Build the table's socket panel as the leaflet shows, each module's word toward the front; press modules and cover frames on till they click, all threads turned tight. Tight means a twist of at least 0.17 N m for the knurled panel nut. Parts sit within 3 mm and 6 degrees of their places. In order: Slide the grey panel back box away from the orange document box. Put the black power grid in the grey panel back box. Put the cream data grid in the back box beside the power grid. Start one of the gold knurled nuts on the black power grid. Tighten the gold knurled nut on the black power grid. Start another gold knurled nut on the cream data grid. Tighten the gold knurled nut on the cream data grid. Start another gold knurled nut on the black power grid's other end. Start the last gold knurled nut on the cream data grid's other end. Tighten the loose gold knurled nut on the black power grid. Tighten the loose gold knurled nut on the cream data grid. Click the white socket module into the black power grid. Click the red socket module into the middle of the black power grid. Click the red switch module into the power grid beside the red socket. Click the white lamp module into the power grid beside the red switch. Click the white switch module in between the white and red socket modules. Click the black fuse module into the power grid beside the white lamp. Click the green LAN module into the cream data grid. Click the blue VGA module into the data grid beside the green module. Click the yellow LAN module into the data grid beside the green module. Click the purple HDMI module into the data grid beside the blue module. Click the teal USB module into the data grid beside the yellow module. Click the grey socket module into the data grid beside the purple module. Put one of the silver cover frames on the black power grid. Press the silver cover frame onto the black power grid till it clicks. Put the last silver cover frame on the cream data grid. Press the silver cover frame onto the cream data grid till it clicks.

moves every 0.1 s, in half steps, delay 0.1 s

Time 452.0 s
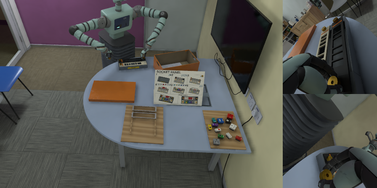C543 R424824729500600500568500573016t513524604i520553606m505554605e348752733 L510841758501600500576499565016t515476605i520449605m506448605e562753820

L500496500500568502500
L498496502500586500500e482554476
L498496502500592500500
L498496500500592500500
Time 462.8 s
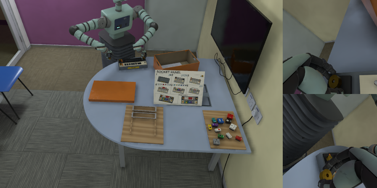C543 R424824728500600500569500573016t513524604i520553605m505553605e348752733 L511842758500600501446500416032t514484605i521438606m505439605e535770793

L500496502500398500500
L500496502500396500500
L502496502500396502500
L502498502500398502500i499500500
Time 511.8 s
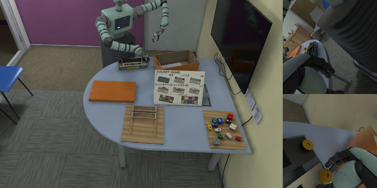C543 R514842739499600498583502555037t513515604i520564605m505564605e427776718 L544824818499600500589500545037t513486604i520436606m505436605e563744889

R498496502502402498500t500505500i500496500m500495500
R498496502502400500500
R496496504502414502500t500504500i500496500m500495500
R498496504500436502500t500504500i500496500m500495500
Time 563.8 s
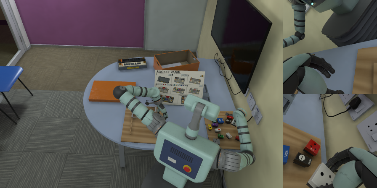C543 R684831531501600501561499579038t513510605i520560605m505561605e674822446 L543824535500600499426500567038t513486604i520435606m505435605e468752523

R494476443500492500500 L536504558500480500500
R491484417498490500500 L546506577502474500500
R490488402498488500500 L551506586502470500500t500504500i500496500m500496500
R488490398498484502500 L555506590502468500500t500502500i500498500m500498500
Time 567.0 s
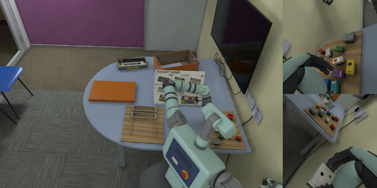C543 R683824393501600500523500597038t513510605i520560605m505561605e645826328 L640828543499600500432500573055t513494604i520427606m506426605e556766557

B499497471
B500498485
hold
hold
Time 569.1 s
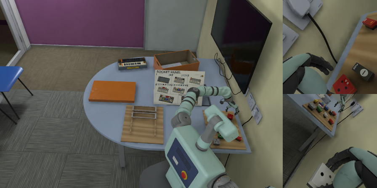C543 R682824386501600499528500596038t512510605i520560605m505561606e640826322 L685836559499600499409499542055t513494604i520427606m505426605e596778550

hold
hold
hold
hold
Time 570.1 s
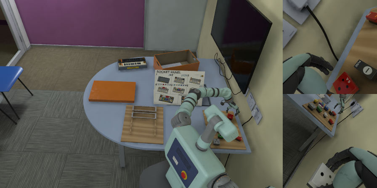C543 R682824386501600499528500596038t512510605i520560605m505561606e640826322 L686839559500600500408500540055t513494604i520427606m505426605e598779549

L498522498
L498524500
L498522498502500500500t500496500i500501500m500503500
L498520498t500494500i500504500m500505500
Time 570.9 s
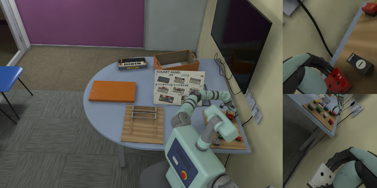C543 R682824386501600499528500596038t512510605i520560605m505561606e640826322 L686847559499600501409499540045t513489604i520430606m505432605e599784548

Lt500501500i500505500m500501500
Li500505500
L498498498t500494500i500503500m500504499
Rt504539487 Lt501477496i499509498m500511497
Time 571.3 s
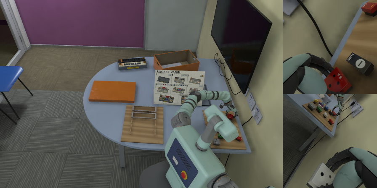C543 R682824386501600499528500596038t512510605i520560605m505561606e640826322 L686847559499600501409499540043t513489604i520434606m505434606e599784548

Lt503465489i498515496m499517494
R504496502 L498486500t504462487i498517496m499518494
R512496505 L498464500t504462486i498519495m499520493
R512498505 L496442498
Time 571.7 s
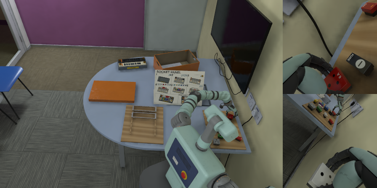C543 R682824386501600499528500596038t513510605i520560605m505561606e640826323 L686846559499600501409499540038t513486604i520435605m505435605e599784548

R506498503 L494424495500502500500
L485426486498510500500e489458507
L473440473498522500500e481468510
L456462459500534500500e470484513
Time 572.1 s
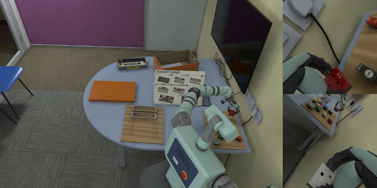C543 R684824387501600499528500596038t513510605i520560605m505561606e642826323 L684831557500600500411500545038t513486605i519435605m505435605e594774551

L440480443500546500500e462492514
L428488434498554500500e460494514
L423492428498556502500
R498496500 L423492428498554502500
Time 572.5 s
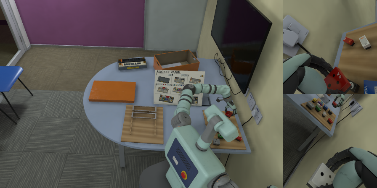C543 R684824387501600499528500596038t513510605i520560605m505561606e642826323 L671827545501600501432500573038t513486605i519435605m505435605e584772554

L423490428498548502500
L423492428498540502500
L423492428498532502500
L421492427498526502500e459482504
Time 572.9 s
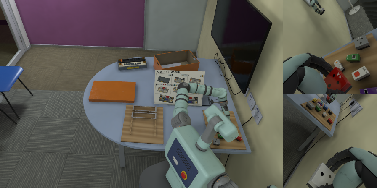C543 R684824387501600499528500596038t513510605i520560605m505561606e642826323 L657826531501600501457499590038t513486605i519435605m505435605e577770556

L421492427498520502500e460478502
L425490428498514502500
L427492430498512502500t502463486
L438494439498510502500
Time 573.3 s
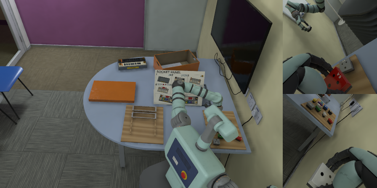C543 R684824387501600499528500596038t513510605i520560605m505561606e642826323 L640824516501600501471499596038t513486605i519435605m505435605e567765557

L452494455498508502500
L471496473
L487498489
hold
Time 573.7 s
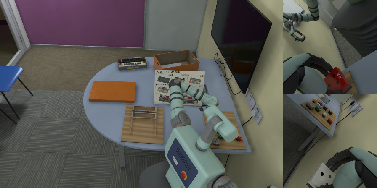C543 R684824387501600499528500596038t513510605i520560605m505561606e642826324 L630823506500600501476499597038t512486605i519435605m505435605e562763556

hold
hold
B497501499
B491503499
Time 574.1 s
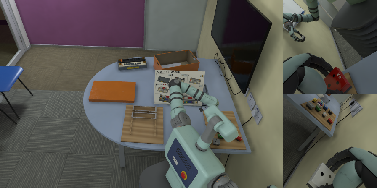C543 R684824387501600499528500596038t513510605i520560605m505561606e642826324 L630824505500600500476500597038t512486605i519435605m505435605e562763556

B484506499
B478508498
B472510498
B467512497
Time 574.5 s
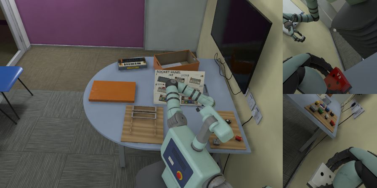C543 R676824386501600499529500596038t513510605i520560605m505561606e635826322 L622823504500600500477500597038t512486605i519435605m505435605e555763556

B461514497
B456516497
B451518496
B447520495
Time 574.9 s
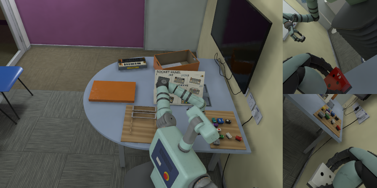C543 R657824384501600499529500596038t513510605i520560605m505561606e616826321 L604824503500600500478500597038t512486605i519435605m505435605e539763555

B443522495
B440522495
B437523495
B435524495
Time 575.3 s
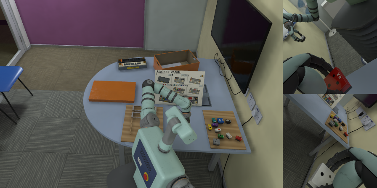C543 R628824381501600499531500595038t513510605i520560605m505561606e588826319 L578824501500600500479500598038t512486605i519435605m505435605e514763554

B434525495
B433525495
B432525494
B433525494
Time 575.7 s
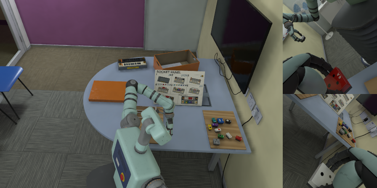C543 R597824378501600499532500595038t513510605i520560605m505561606e556826317 L548824499500600500481500598038t512486605i519435605m505435605e486763553

B435524495
B436523495
B438523495
B440522495
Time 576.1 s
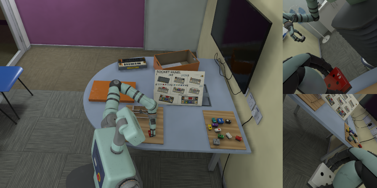C543 R565824376501600499534500594038t513510605i520560605m505561606e523826315 L518824497500600500482500598038t512486605i519435605m505435605e457763552

B444521495
B448519496
B453517496
B457516496
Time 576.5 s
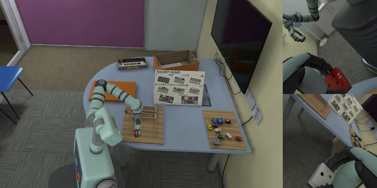C543 R536823375501600499536500593038t513510605i520560605m505561606e490826314 L491823496500600500484500599038t512486605i519435605m505435605e428763552

B463514497
B469512498
B474510498
B480507498
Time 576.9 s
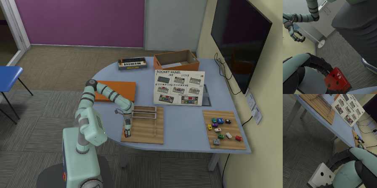C543 R522823374501600499536500593038t513510605i520560605m505561606e477826314 L478823496500600500484500599038t512486605i519435605m505435605e416763553

B486504499
B493502500
B498502500
B498506499
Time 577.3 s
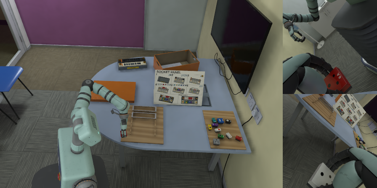C543 R516823374501600499536500593038t513510605i520560605m505561606e469826314 L472823496500600500485500599038t512486605i519435605m505435605e410763553

B496511499
B494517499
B492524498
B490529498
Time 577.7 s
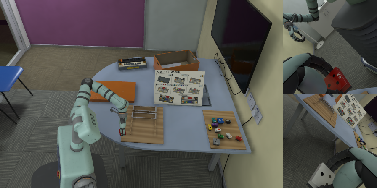C543 R513824378501600500537500593038t513510605i520560605m505561606e466826317 L469823500500600500485500599038t512486605i519435605m505435605e406763557

B488534498
B485540497
B484545497
B482548497
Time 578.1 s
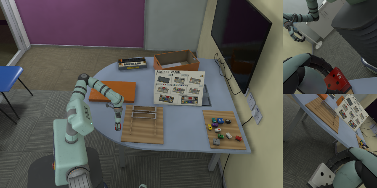C543 R502824390500600499538500593038t513510605i520560605m505561606e455826329 L459824513500600500486500599038t512486605i519435605m505435605e398763569

B481553496
B480557496
B478559496
B477562496
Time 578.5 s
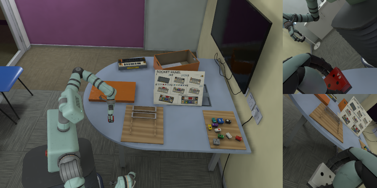C543 R484824412501600499539500592038t513510605i520560605m505561606e434826353 L443824535500600500487500599038t512486605i519435605m505435605e381763594

L496496500 B477565496
B476566495
B476567495
Rt504539487m499480491 B476568495
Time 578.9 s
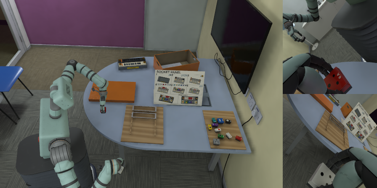C543 R467824432501600499540500592038t513510605i520560605m505561606e419826371 L427823556500600500488500599038t512486605i519435605m505435605e368763612

B475568495
B475567496
B476566496
B477565495
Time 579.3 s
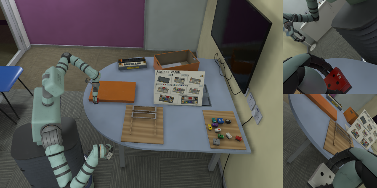C543 R447823456501600499541500591038t514510605i519560605m504560605e399826396 L409823581500600500490500599038t512486605i519435605m505435605e351763637

B477563495
B478559496
B480557496
B481553496
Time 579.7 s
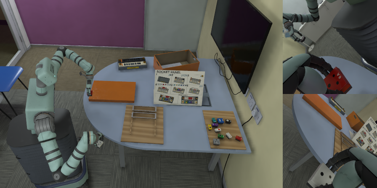C543 R430823478501600499542500591038t514510605i519560605m504560605e381826419 L394824603500600500491500600038t512486605i519435605m505435605e336763661

B482549497
B484545497
B486540497
Rt502539487m501481492 B487534498
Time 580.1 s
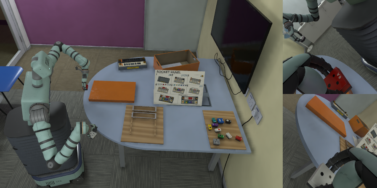C543 R415823498501600499543501590038t514510605i519560605m504560605e363826441 L381824623500600500492500600038t512486605i519435605m505435605e322763684

B489529498
B491524498
B493518499
B496512499
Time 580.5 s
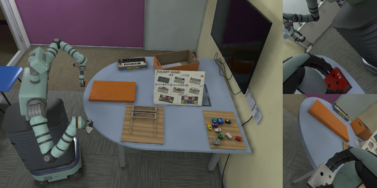C543 R409823506501600499544501590038t513510605i520560605m506560605e357826449 L375824631500600500493500600038t512486605i519435605m505435605e317763692

B498506499
B500503500
B502506500
Lt504463485i499519496m500519494 B505513499
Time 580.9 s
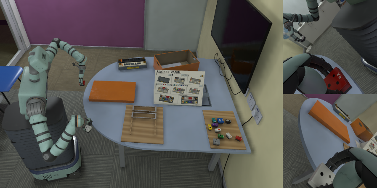C543 R408824508501600500544500590038t513510605i520560605m506560605e355826453 L374823633500600500493500600038t512486605i519435605m505435605e315763696

B507520498
B509526498
B511532497
B513538496
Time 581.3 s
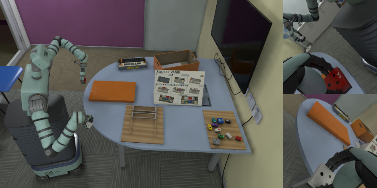C543 R408824517501600499544500590038t513510605i520560605m506560605e356826460 L375823643500600500493500600038t512485604i521435605m506435605e317763703

B515544496
B517549496
B519553496
B520557495
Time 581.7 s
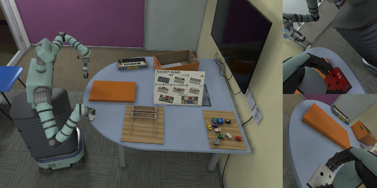C543 R410824537501600499546500589038t513510605i520560605m506560605e356826479 L378823663500600500495500600038t512485604i521435605m506435605e320763723

B521560495
B522563495
B523565494
B523566494
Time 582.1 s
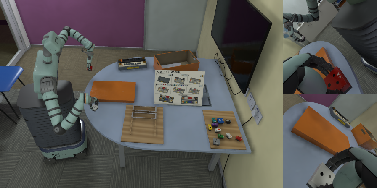C543 R412824563501600499547500588038t513510605i520560605m506560605e358826506 L383823690500600500496500600038t512485604i521435605m506435605e326763750

B523567494
B523568494
B523568494
Lt505463486m499520494 B523566495
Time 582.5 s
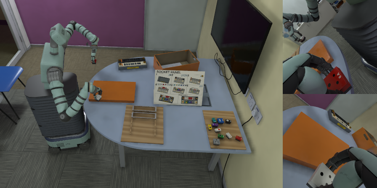C543 R415824596501600499549500587038t513510605i520560605m506560605e360826544 L389823724500600500498500600038t512485604i521435605m506435605e334763789

B523564495
B522562494
B520558495
B519554495
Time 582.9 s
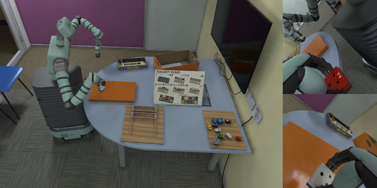C543 R419824621501600499550501587038t513510605i520560605m506560605e362826565 L394824748500600500500500600038t514485604i521435605m506435606e339763810

B518551495
B516546496
B514541497
B512535497
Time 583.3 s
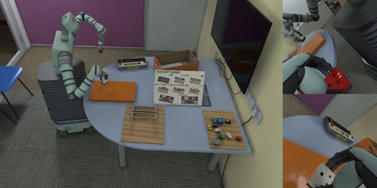C543 R422823642501600499551501586038t513510605i520560605m506560605e364826588 L398824770500600500501500600038t514485604i521435605m506435606e344763833

B510529497
B508523498
B506517499
B503510499
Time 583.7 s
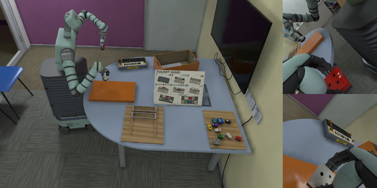C543 R423823653501600499552501585038t513510605i520560605m506560605e366826601 L401824782500600500502500600038t514485604i521435605m506435606e348763847

hold
hold
hold
hold
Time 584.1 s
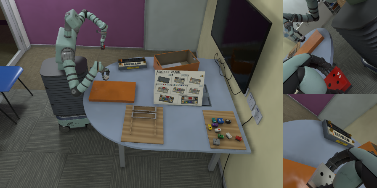C543 R423824655501600499552500585038t513510605i520560605m506560605e366826604 L401823783500600500502500600038t514485604i521435605m506435606e349763850

hold
hold
hold
hold
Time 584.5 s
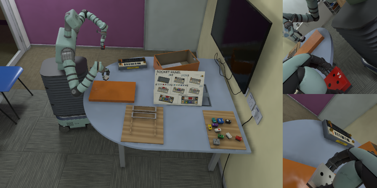C543 R423824655501600499552500585038t513510605i520560605m506560605e366826604 L401824783500600500502500600038t514485604i521435605m506435606e349763850

R500478504
R505460515500502500500
R514458542500504500500
R521464567500506500500e573472516
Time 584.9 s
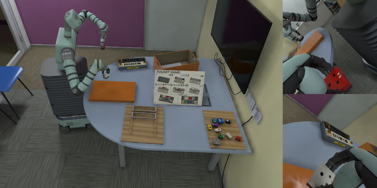C543 R424819657500600499553501585038t513510605i520560605m506560605e369822602 L401823783500600500502500600038t514485604i521435605m506435606e349763850

R528476583500506500500e583484535
R530488594502508498500e583492549
R532494598502510498500e578496558
R532496598502510498500e575496568
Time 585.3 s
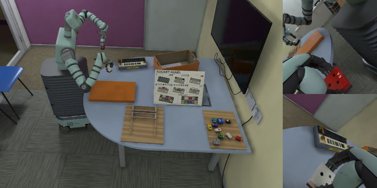C543 R432815679500600498558501581038t513510605i520560605m506560605e391816611 L401824783500600500502500600038t514485604i521435605m506435606e349763849

R530496598502514498500e571498574
R530496598502520498500e566498579
R532496598502526498500e560494585
R532496600502530498500e553490590
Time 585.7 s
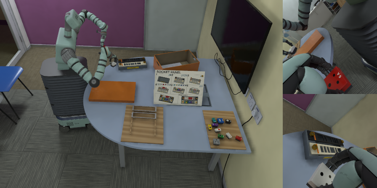C543 R439815697499600499568501574038t513510605i520560605m506560605e403815623 L401823783500600500502500600038t514485604i521435605m506435606e349763850

R530496598502536496500e549486594
R530496598502540496500e544482597
R530498598502544498500e538478602
R530500598502546498500e529476608
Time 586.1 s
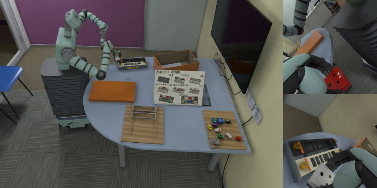C543 R446815719499600499585501552038t513510605i520560605m506560605e414810642 L401824783500600500502500600038t514485604i521435605m506435606e349763850

R529514591502544498500e515486604
R526530581502540498500
R518550562500532496500
R510564539500520496500
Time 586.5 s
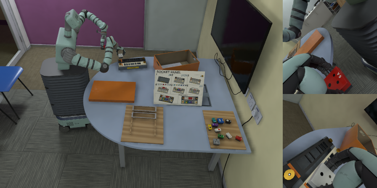C543 R453820738499600499597501522038t513510605i520560605m506560605e418807664 L401824783500600500502500600038t514485604i521435605m506435606e348763850

R504560519502510498500
R499546506
R498524500i499482494
hold
